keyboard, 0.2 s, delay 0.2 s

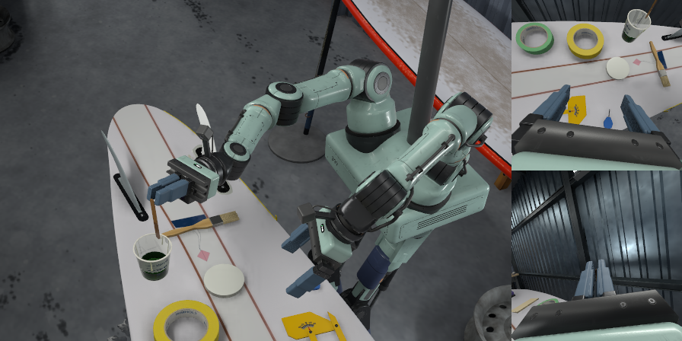R -140 848 867, -59 -27 -76, -79 0 61, 9. L 112 923 767, -57 82 -3, -5 0 100, 93. Camera 2061, 3 67 74, 100 -5 0

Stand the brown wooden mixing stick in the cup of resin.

R> a4 f24 s5 i2 l1 x9
